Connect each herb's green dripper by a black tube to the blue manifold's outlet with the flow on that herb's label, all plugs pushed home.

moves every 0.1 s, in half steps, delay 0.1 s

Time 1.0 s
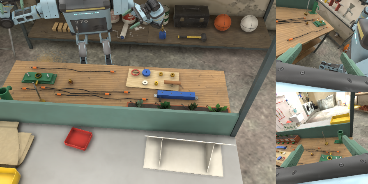C550 R299740615528526408404508473110e253797672 L469786648414539466454473585110e527828709

hold
R501504496500496498500 L501496494498502502500
R500510488499490496500 L504490485499504504500
R500518476501482492500 L508484472497506507500
R502524465500474490500 L509478460495508507500
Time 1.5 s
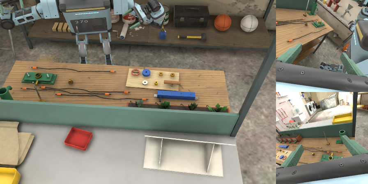C550 R299742613534525409406510468110e253799671 L470784646413537467456473586110e528827708

R503530459500468488500 L509476448495508507500
R503534457500466488500 L509478436496506503500
R507536458502466489500 L506484430499502496500
R511538458503464491500 L503494431502496488500
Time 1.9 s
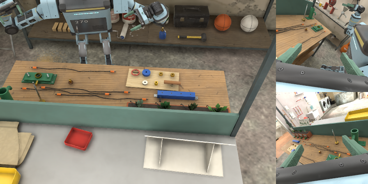C550 R300749604556522421418518446110e257809669 L472780633410533472462474589110e532819701

R515542457505464493500 L500504437505492481500
R517546459505464495500 L497510448507488479500
R526552459508466499500 L497514456506486477500e516440485
R534556460509466505500 L496516464506486477500
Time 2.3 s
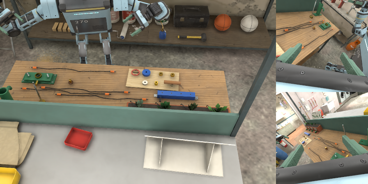C550 R304758595577522440436524427110e259813667 L472781621417547468454477586110e539802697

R545560464510468512500 L497516468507488479500
R556562468513472518500 L495516472507488479500
R561560476514480524500 L496518476507488479500
R562556483513486528500e487440486 L494516479507488479500
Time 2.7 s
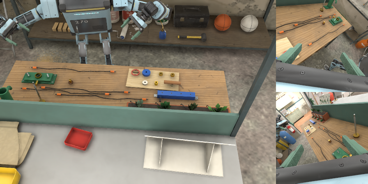C550 R315771587585535461452525416110e257807664 L471785614430561464443481580110e539796690

R561552492512492533500e499456472 L495516481507486479500
R562548496510496537500e508470460 L495518481507486479500
R561542500508500537500e516478449 L495518481507488481500
R560540504508502535500 L495518483509488480500
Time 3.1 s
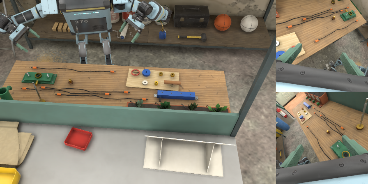C550 R328782586575558470451520415110e257797658 L470788610444574462433487573110e537795681

R560538506508502537500 L495518485509486478500
R556534507506504537500 L493518485507486479500
R552530509504506536500e540488435 L494516487507488481500
R548526510504508534500 L496514488505490483500
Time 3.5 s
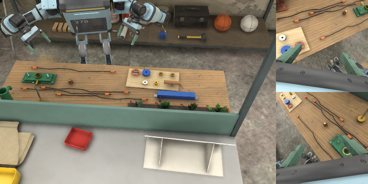C550 R340790587555578472444510418110e264796644 L468792606461583462424494565110e534794671

R542520509503506530500 L497510492504492485500
R532516507503504520500 L497508494502496489500
R517510505502502512500 L497506496503498495500
L500502498502498498500
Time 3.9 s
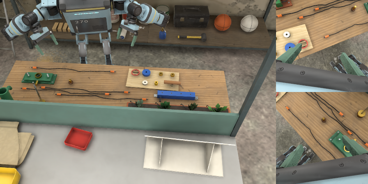C550 R349795589538588471439501421110e273794632 L468795604471588462421500561110e531793665

hold
hold
hold
R494504501503498504460 L493506497502504498460
R484508503503496508460 L487510494505510491460
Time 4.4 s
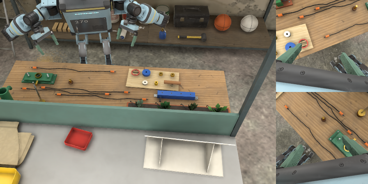C550 R349795589537588471439500420110e274794631 L468795604472588463421500561110e531793664

R472514505504492513460e488484510 L480516491508514485460e483488468
R463520506507490519460e480474515 L476520488509518480460e482476465
R455522508508488521460e479472518 L471524487509520478460e478472463
R453524508510488523460e483476517 L471526485510522478460e473474458
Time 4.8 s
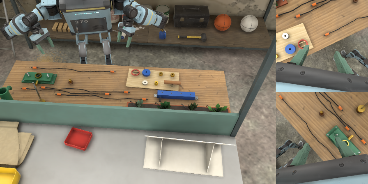C550 R343798590530593477444497417066e271791632 L464798602477593470428505569064e527790658

R453526508510488523470e484476515 L473526484510522476471e469472459
R453528508510486525500e486478514 L473526484510522476500e469472459
R453526508508486525500e490480512 L473526486510522476500e467470461
R455526508508486525500e492482512 L473528486510522476500e465472461
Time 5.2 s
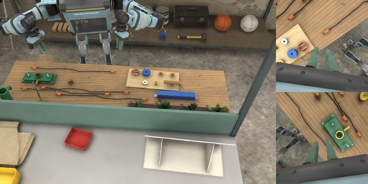C550 R333803591515598486453494412021e268786636 L458804599490597480441511580021e521784649

R455528508510488525500e491484510 L475528486510522476500e464468466
R455530508510488525500e493486509 L477528486510522476500e464470467
R456530505508486525500e495486507 L477528486510524476500e460470468
R458530505508486525500e497488505 L477530486510524476500e461472470
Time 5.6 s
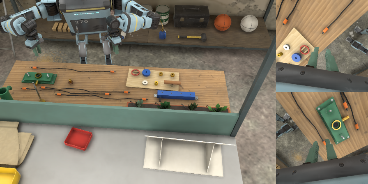C550 R323810593497600494463493407021e266782638 L452810596506599488458513590021e513777641

R461530507510486525500e498490502 L480530487510522478500e459470472
R461532507510488525500e498490502 L482532489510522478500e455470473
R462532504508488525500e500490500 L484532489508522476500e453472475
R466534506508486523500e504492497 L484534489508522476500e451474474
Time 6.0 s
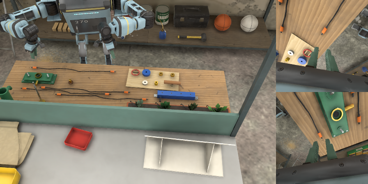C550 R314816594479598499474494404021e265780639 L448816593522597494477511597021e503771634

R468536505510486523500e503494495 L486534490510522476500e449476474
R470538505510486525500e507494491 L488534492510522476500e449480476
R476536502508488523500e508494488 L490536491510522478500e452482482
R482532501507490519500e508494488 L493534493509520480500e455482485
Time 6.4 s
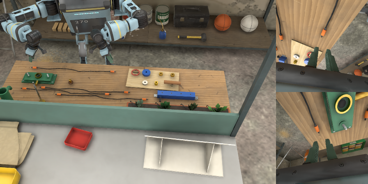C550 R307824595461592503485497401021e266778638 L445824591539592497495506600021e492766629

R488526502505492515500e509494490 L495528497506516485500e462486490
R492518501504494510500e507494493 L497516496504510489500e475490494
L500508498
R500504500
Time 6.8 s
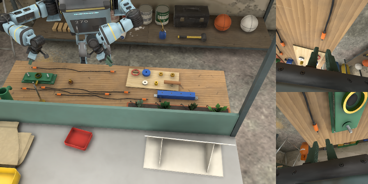C550 R304830596451587504492500400021e267777636 L444830590549587496508500600021e484763626

R500502500500500500500 L500502502500500500500
R500500500
L500500500
hold
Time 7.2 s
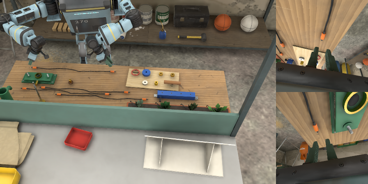C550 R304831596450587504492500400021e268777636 L444830590550587496508500600021e484763626

R502506502 L500508500
R505520507e502494498 L500522498
R508534511e502496498 L502536498
R508542513e503506495 L501544496
R508546513 L501546496
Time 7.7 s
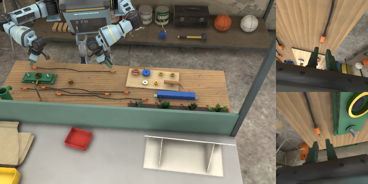C550 R305835597450587504492500400021e268777636 L444835590550587496508500600021e483766626

R506542509 L500546500
R503534506 L500536498
R502530502 L500530500
R502520502 L500518500
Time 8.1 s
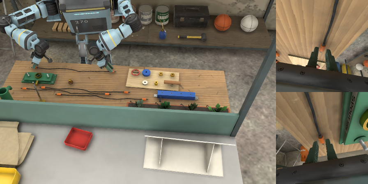C550 R306844599450587504492500400021e269780635 L444844589550587496508500600021e482771624

R500508500 L500508500
hold
R500500500500500500479 L500500500500500500479
R500500500
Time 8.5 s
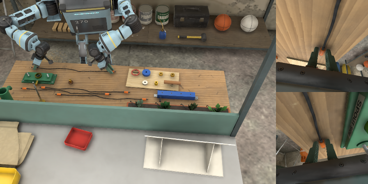C550 R306846599450587504492500400021e269781634 L444847589550587496508500600021e482772624

hold
hold
hold
hold
R502490500497502496500 L498492500497496505500
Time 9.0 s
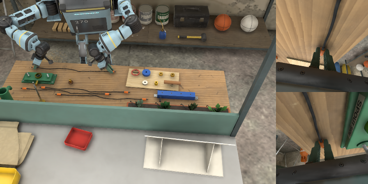C550 R306846599450587504492500400012e269781634 L444847589550587496508500600012e482772624

R506478499494504491500 L498484500494492511500
R510464498491508483500 L498474500489488518500
R512452498488512480500 L498468500487484520500
R515446495488512478500 L496464501486482525500
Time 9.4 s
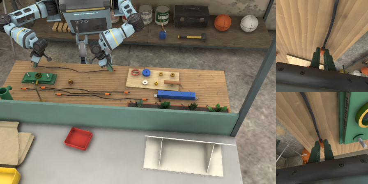C550 R308840599458591502487496401012e267779637 L444843589541591494501507600012e486771626

R519446495486512476500 L496462499486480527500
R521448494486514474500 L498460500484480527500e544480523
R525450494486514474500 L498462500484480525500
R529454493486514474500 L498462500484482525500
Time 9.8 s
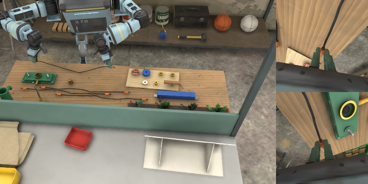C550 R312828598476597495476489403012e262776644 L443834589525596488484517597012e496767631

R529458493487512474500 L500464502486482527500
R533460492487512474500 L500462502484480527500
R537462492486514474500 L501464504484480525500
R539466491486514474500 L503466504484480525500
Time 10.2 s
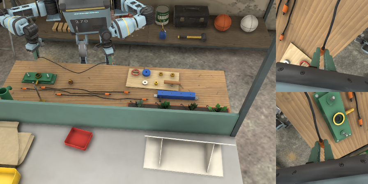C550 R319819596494599486464485408012e260775648 L443826590508597479466523591012e506765637

R541468489486512474500 L505466503486482527500
R543470489485514472500 L505466503486482527500
R545472490486514474500 L505466505484480525500
R545474490486512474500 L505466505484480525500
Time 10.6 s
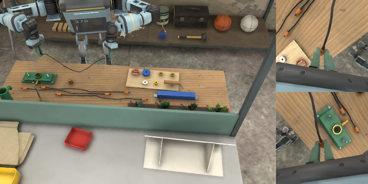C550 R328812594512596475452484414012e259774650 L444819590493594468448524582012e515766644

R549476490486512474500 L507468505484482527500
R551478487486514474500 L509470507484482527500
R553480487486514474500e502494500 L512470508484480525500e534502543
R553482487486512474500 L512470508484480525500
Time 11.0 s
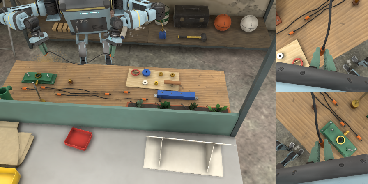C550 R339807592527589463440485421012e259774650 L445812592481587454432522570012e523768653

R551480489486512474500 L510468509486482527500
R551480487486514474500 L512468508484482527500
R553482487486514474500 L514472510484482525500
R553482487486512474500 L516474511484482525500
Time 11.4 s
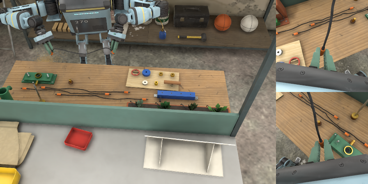C550 R350803589539578450430490429012e260774648 L448805594472576441419515557012e530769662

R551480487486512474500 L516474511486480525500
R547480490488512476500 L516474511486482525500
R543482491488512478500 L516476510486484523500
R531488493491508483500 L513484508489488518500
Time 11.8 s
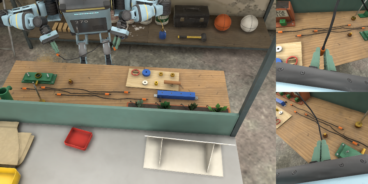C550 R361799586547564439423497436000e262774644 L451799596469563429410505544012e535773672

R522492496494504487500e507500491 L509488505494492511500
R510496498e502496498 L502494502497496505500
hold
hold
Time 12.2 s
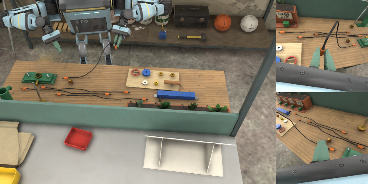C550 R365797586550558436421501439000e264774642 L453797597468557425408500539012e537774677

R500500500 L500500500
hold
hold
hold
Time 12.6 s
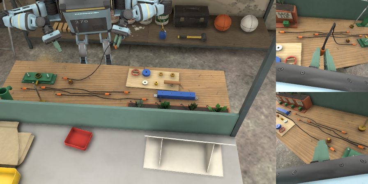C550 R365797586550558436421500439000e264774642 L453797597468557425408500539012e537774677

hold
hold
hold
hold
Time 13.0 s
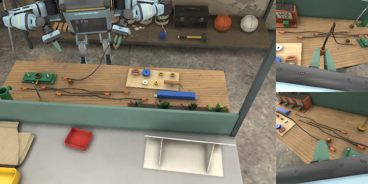C550 R365797586550558436421500439000e264774642 L453797597468557425408500539012e537774677

hold
hold
R501506496503498506521
R505512491506496511500
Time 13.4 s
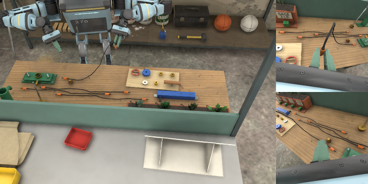C550 R365797586550558436421500439000e264774642 L453797597468557425408500539012e537774677

R506518487511492518500
R506522485516488524500
R508526485516488526500
R508528485517488528500
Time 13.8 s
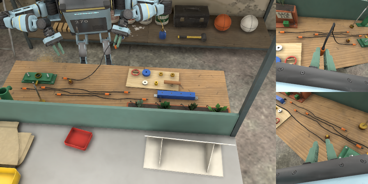C550 R366801583545571445426495433021e268772636 L453797597468557425408500539012e537774677

R506528485517486530500
R506528487517486530500
R504530487519486529500
R502528489519488529500e549478463
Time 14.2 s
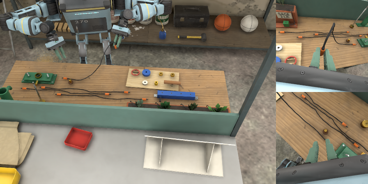C550 R368808580532585459435489425021e276769627 L453797597468557425408500539012e537774677

R502530489517488530500
R502528489517486530500
R501530492517486530500
R499530492517486530500
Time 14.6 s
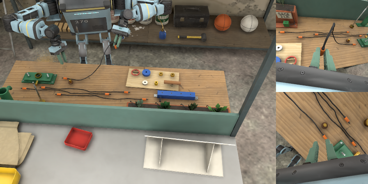C550 R368814577515596475446486417021e287766620 L453797597468557425408500539012e537774677

R499532494517486530500
R499530494517488530500
R497530494517488530500
R497530494517486530500
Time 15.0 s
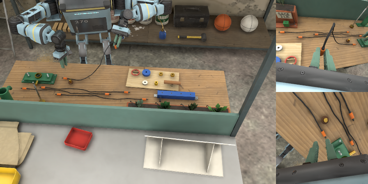C550 R368821576495599488458487410021e299765613 L453797597468557425408500539012e537774677

R497530496517486530500
R495530497517486530500
R496530499517486528500
R496530499517488528500
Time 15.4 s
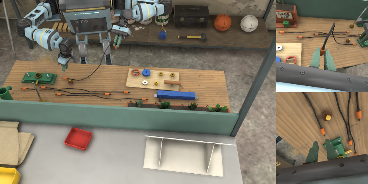C550 R367828575474596500470492405021e311767608 L453797597468557425408500539012e537774677

R496528499517488528500
R496526501514488526500e553504491
R496520501511492518500e546492494
R498512498506494513500e532490499
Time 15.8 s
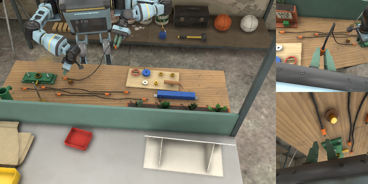C550 R366834575455589508480498402021e323769606 L453797597468557425408500539012e537774677

hold
R500502500
R500502500502500500500
hold
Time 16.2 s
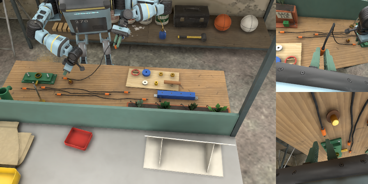C550 R366835575451587509481500402021e327768605 L453797597468557425408500539012e537774677

R500500500500500500500
R500504500
R497516494
R496528490
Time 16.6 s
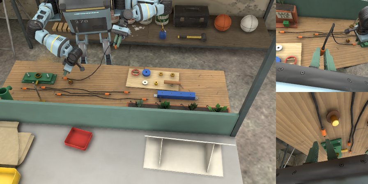C550 R366835575451587509481500402021e328768605 L453797597468557425408500539012e537774677

R496536490
R496538490
R499534494
R500526498
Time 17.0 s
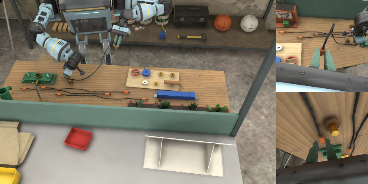C550 R365843573451587510481500402021e329773605 L453797597468557425408500539012e537774677

R500514500
hold
hold
R500500500500500500479
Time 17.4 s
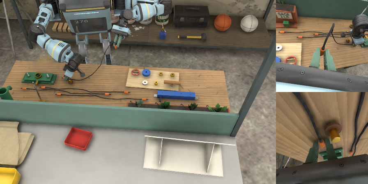C550 R365846572451587509481500402021e329775604 L453797597468557425408500539012e537774677

hold
hold
hold
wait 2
R502492502495504495500
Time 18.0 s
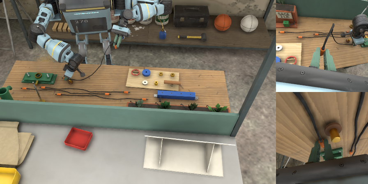C550 R365846572451587509481500402012e329775604 L453797597468557425408500539012e537774677

R502482502492506489500
R504470499489508482500
R504462499486512476500
R504458499483514472500
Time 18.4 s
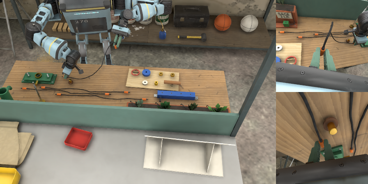C550 R366841573460592505476495403012e324772605 L453797597468557425408500539012e537774677

R506456501483514470500
R506456501483512470500
R505458503483512470500
R505458503483514470500e443478524
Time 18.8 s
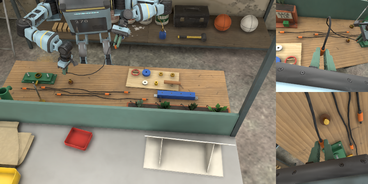C550 R367832573482598496465489407012e311767608 L453797597468557425408500539012e537774677

R503460504483514470500
R503460506483514470500
R503460508481512471500
R501460508481512471500
